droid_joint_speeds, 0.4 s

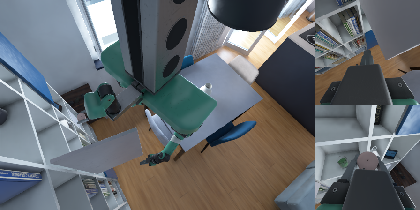R joints 21 -22 134 -18 -49 18, 318 -382 1283, 74 -53 -42, -58 -81 -1, 51. L joints 5 -26 90 46 -41 -74, 220 102 1019, 51 -43 -74, -64 -77 0, 0. Torso joints 624. Base. Camera 289 259 2310, -36 -28 -89, -67 74 4

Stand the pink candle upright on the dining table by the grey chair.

[0.78, -0.10, -0.27, 0.40, 0.10, -0.38, 0.49, 0.00, 0.00, 0.00, 0.00, 0.00, 0.00, 1.00, 0.000, 0.000, 0.000, 0.000]
